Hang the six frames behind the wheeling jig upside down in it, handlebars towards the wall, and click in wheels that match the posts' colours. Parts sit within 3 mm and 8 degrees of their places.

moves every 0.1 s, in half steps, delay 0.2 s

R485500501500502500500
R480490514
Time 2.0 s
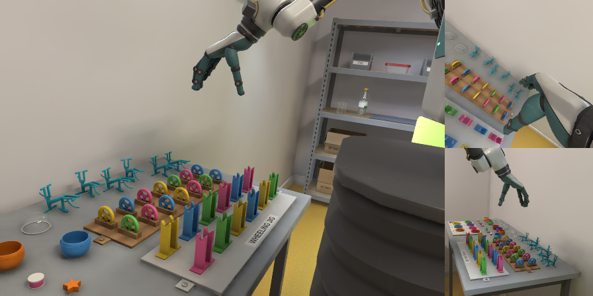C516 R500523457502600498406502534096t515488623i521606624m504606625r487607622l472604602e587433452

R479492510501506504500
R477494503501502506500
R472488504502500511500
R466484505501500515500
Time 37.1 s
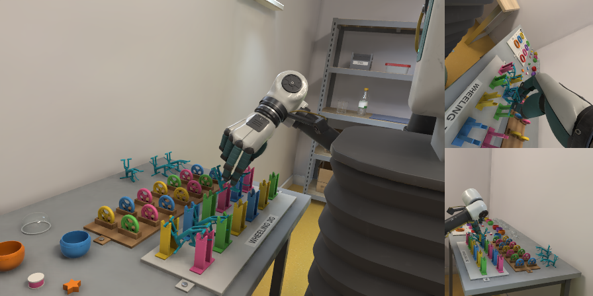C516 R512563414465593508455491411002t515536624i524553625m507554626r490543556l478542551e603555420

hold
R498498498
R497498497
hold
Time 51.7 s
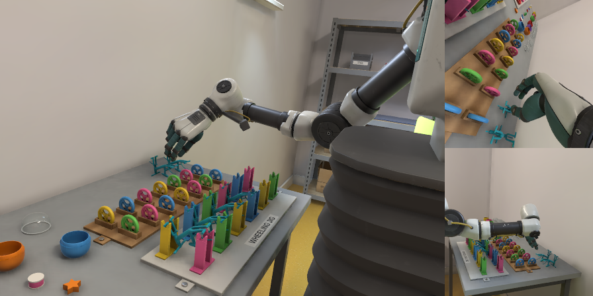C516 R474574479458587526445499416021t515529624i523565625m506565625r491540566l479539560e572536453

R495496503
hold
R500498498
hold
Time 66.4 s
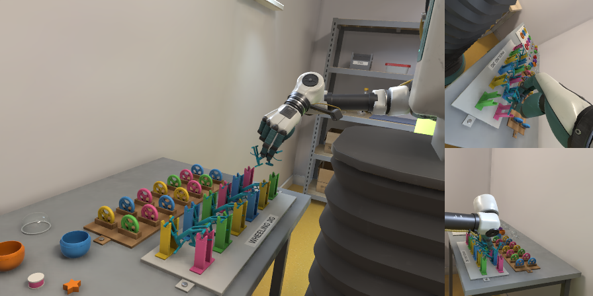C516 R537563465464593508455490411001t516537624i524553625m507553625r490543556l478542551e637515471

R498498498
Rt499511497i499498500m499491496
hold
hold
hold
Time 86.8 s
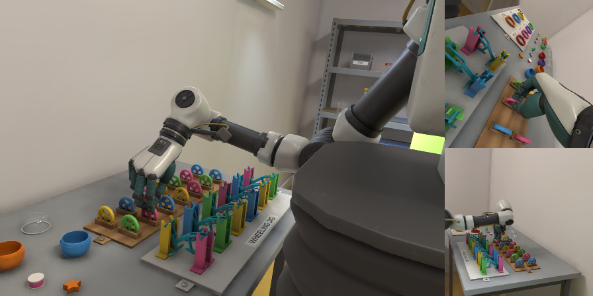C516 R471581411487599506455500411002t515538624i524555625m506555625r490541561l479540555e556544404

R505412495r500501497l500501498
R512394484
R531408464498500500500
R553434438i498491496r499501499l500501499
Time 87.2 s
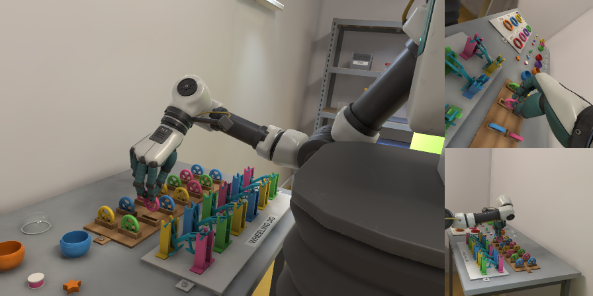C516 R472575411487599507455500411002t515538624i524555625m506555625r491540559l479540553e555543406

R574466418496498501500
R580486409496498501500
R582496408494498501500
R580500407494500501500
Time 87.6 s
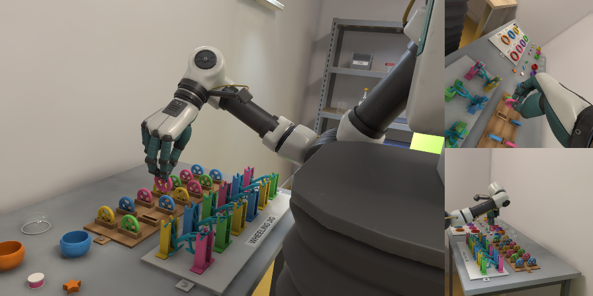C516 R480559401486599506455499411001t515538624i524555625m506555625r490542557l478541551e561546404

R574500416496500501500
R560498431496500501500
R541498452
R523500472
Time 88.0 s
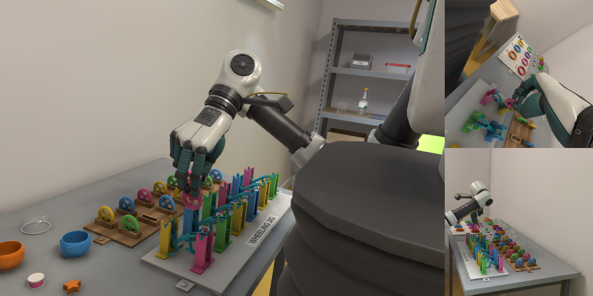C516 R496559384485599503455495411001t515538624i524555625m506555625r490542556l478541551e574552394

hold
R501498496
hold
hold
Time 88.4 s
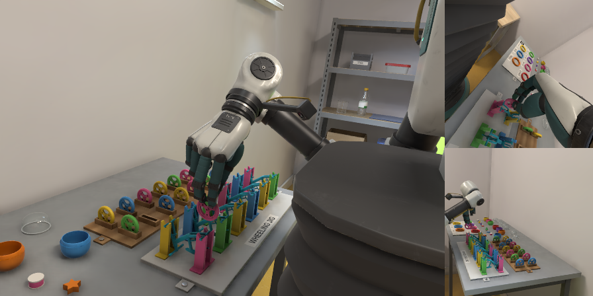C516 R502559377484599501456494411001t515538624i524555625m506555625r490542556l478541551e580554390

R500498498
hold
R500500498
hold
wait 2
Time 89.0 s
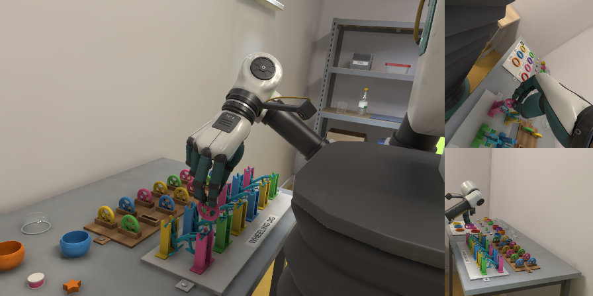C516 R502559377485599501456494411001t515538624i524555625m506555625r490542556l478541551e580554390

R498512500493498503500t501518493i498490496m500491496r500501499
R500524502489498506500t501519492
R499534504486498507500t502520492i498489496m499490495
R500534502489500506500l500501500
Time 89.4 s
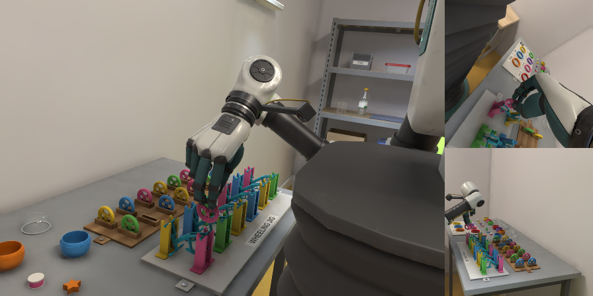C516 R502560377484599498456491410001t515538624i524554625m506555625r490542556l478541551e580554390

R500536500t502519492m499489494
R500536498t502515493m500490495
R502540498
R502536500t503510496m499490495
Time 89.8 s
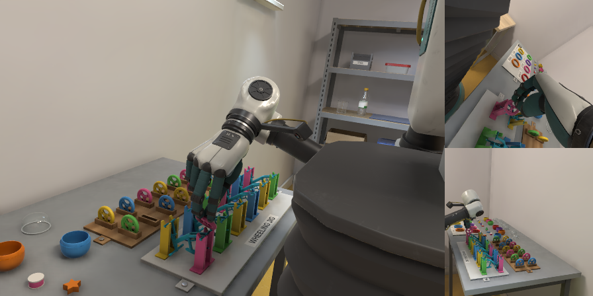C516 R501566377480598492457483411000t514546621i524551624m506556625r490543556l478542551e586554391

R498526500t503512495
R498522498t500495504i500500501m500498501r500497510l501497509
R498514498
R498508498t501498502
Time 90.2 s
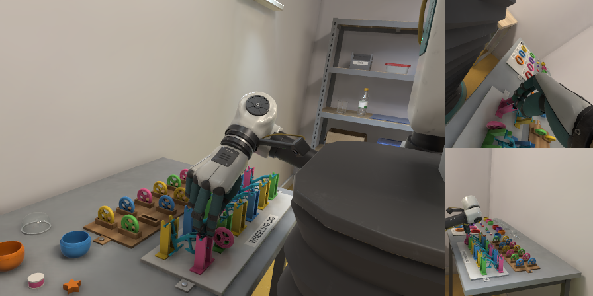C516 R502573378481598492457484411000t514546621i524549624m505551624r490543556l478542551e589554389

R498498498t502503499i499499500m500498499l500500501
R499486496t502512495i498494498m500493496r500501498l500500498
R497474495t503520491i497490496m499490494r500500497l501500497
R497466497r500500497
